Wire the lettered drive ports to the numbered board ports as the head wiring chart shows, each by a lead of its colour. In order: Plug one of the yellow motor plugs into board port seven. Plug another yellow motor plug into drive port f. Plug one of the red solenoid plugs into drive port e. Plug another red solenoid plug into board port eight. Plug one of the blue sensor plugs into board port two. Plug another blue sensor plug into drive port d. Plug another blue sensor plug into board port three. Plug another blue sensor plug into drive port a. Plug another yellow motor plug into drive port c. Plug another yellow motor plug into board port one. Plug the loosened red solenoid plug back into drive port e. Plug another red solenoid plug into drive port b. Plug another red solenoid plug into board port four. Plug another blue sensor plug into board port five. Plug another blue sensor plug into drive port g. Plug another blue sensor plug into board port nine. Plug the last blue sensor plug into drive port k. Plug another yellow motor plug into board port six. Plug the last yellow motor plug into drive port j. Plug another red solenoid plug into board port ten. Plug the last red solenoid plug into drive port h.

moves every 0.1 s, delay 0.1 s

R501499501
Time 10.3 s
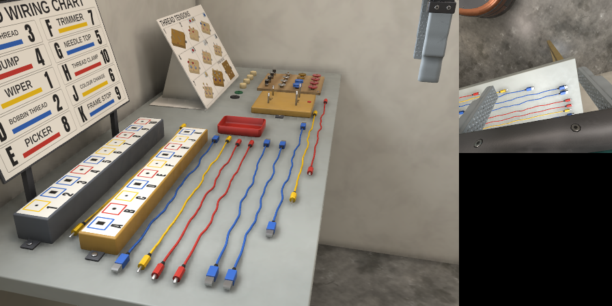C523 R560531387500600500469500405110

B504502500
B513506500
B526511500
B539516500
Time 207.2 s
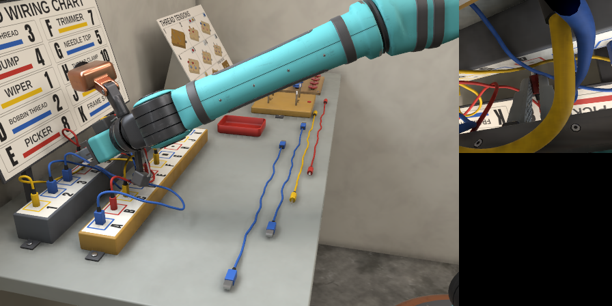C523 R428591455422548540455501411011

R520500491501500501500
R517503492
R513505494
R503504499
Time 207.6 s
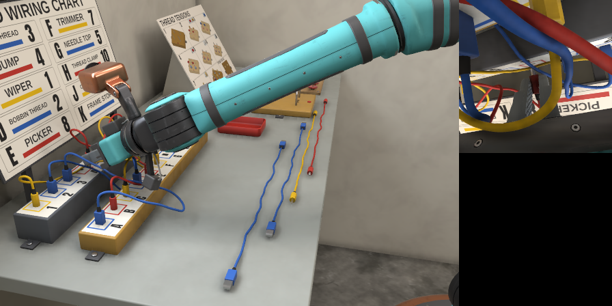C523 R434592452421547540455501411011

R495503503
R487501507
R483500509
R481498510
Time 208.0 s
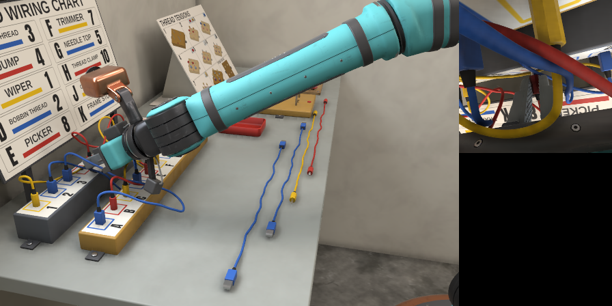C523 R432593453422547541455501411011

R481498511
R483498510
R488498508
R496498503
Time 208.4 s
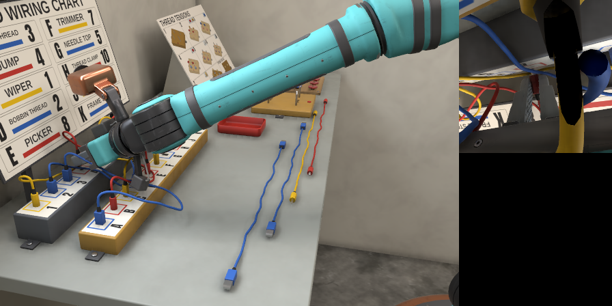C523 R426593456422547540455501411011

R504498499
R509498496
R511498496
R508498497
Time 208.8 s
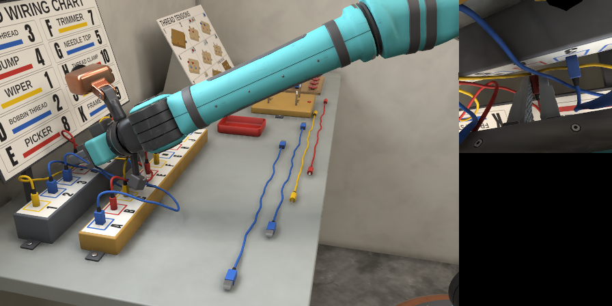C523 R426593456421547540455501411011

R505499499
R502501500
R501502500
R501504500
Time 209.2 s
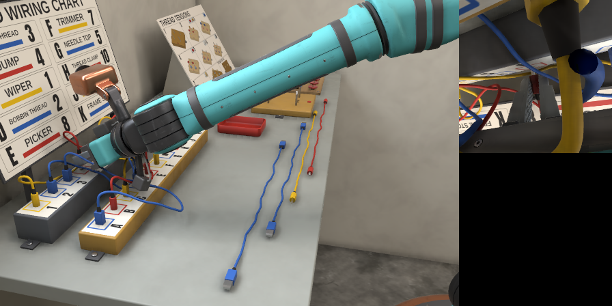C523 R427593456421547540455501411011

R501505500
R501507501
R501508501
R501509501
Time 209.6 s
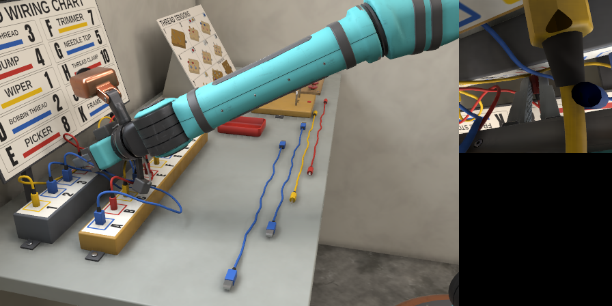C523 R427595455421546541455501411011

R501510501
R501510500
hold
R501502500
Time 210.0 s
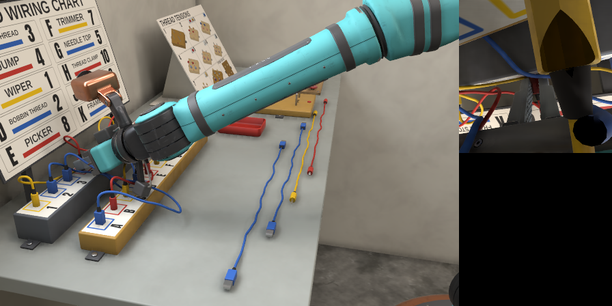C523 R427596455421546541455501411011

R501498501
hold
R501497501
hold
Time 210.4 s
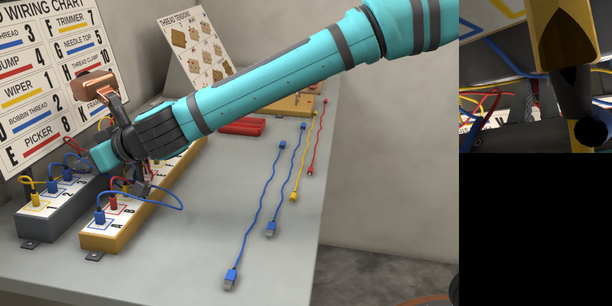C523 R427596455421547540455501411011

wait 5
R502497501
hold
hold
R502500501
R501503501
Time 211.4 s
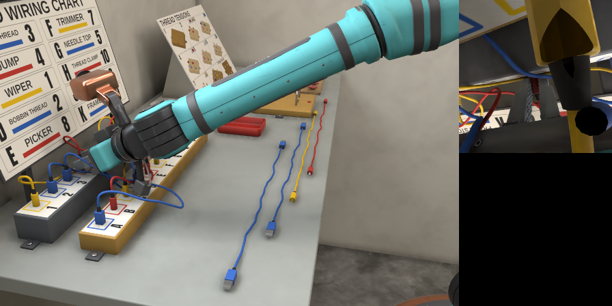C523 R427596455421547540455501411011

R501505501500500500500
R501507501
R501508501
R501507501
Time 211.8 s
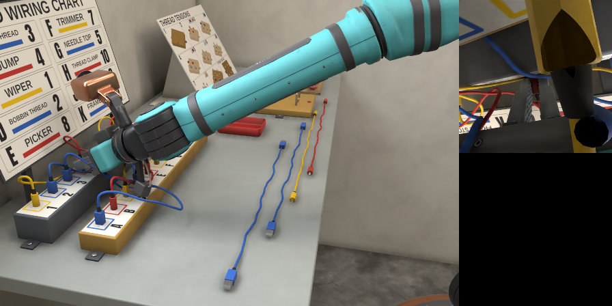C523 R427596455421546540455501411011

R501502501
R501498501
R501497501
hold
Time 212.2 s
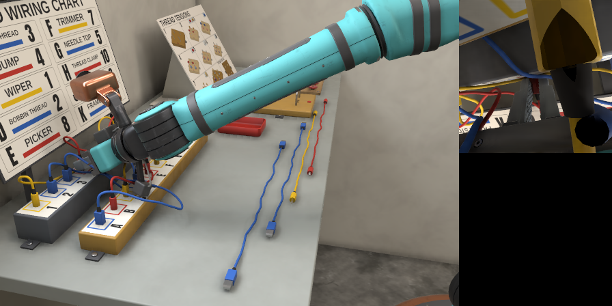C523 R427596455421547540455501411011

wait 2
R502493501
R502489501
R502485501
R502485501
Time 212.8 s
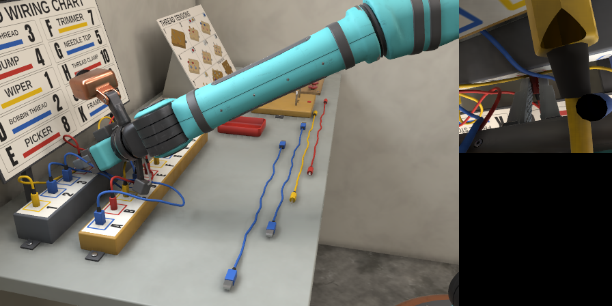C523 R427594455421547540455501411011

R501490500
hold
hold
hold
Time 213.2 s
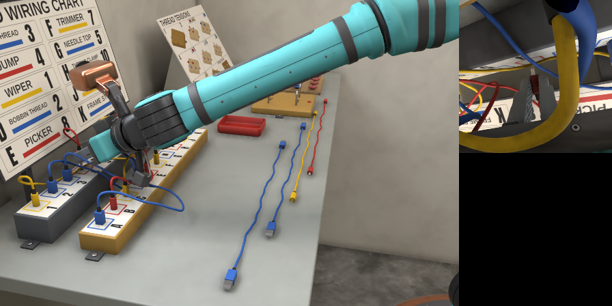C523 R427591455422547540455501411011

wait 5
R506499498500500501500
R512499495499500502500
R517499493
R520501492
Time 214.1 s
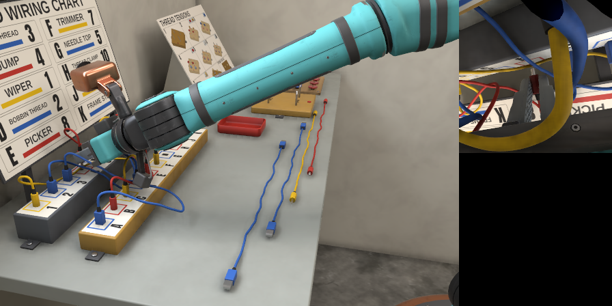C523 R429591454421546540455500411011

R517503493
R513505494
R503504498
R495503503
